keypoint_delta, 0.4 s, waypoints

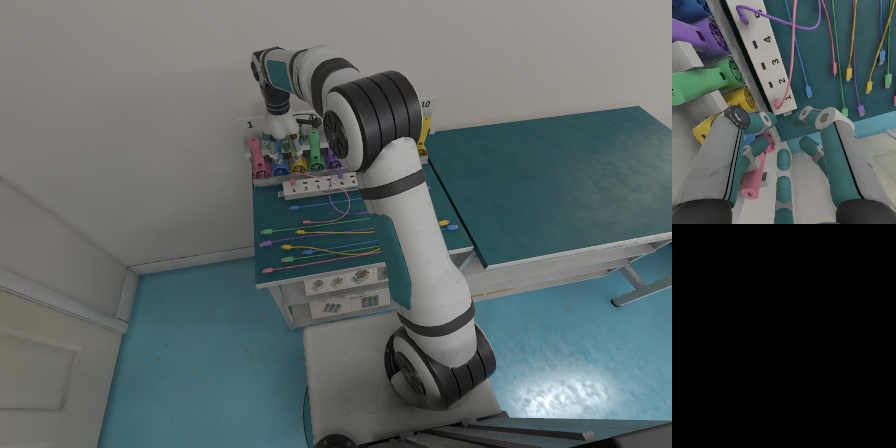R -145 572 640, 0 100 0, -88 0 -47, 41, tips 0 -29 147, 27 -9 147, 17 23 147, -17 23 147, -27 -9 147. Base. Head -10 56. Camera 756, 0 83 56, 100 0 0

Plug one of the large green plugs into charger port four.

R482502462504501469499501529t500500500i500500500m500500500r500500500l499500500 B500500500
